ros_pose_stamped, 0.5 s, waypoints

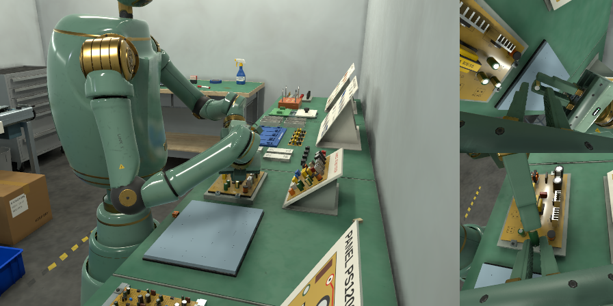R 370 -134 890, 0 71 -71, 100 0 0, 12. L 370 -97 915, 0 -71 -71, 19 -69 70, 25. Base. Camera 297 -1138 1306, 5 95 -32, 100 -5 0
right_pose: {position: {x: 0.3697, y: -0.1339, z: 0.8900}, orientation: {x: -0.654, y: -0.653, z: -0.270, w: 0.271}}
right_gripper: {position: 0.0120}
left_pose: {position: {x: 0.3698, y: -0.0973, z: 0.9150}, orientation: {x: 0.919, y: 0.086, z: -0.037, w: 0.382}}
left_gripper: {position: 0.0251}
base: {forward: 0.0000, left: 0.0000, turn_left: 0.000}

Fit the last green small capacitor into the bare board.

right_pose: {position: {x: 0.3699, y: -0.1339, z: 0.8893}, orientation: {x: -0.653, y: -0.653, z: -0.271, w: 0.271}}
right_gripper: {position: 0.0085}
left_pose: {position: {x: 0.3700, y: -0.1103, z: 0.9034}, orientation: {x: 0.919, y: 0.101, z: -0.043, w: 0.379}}
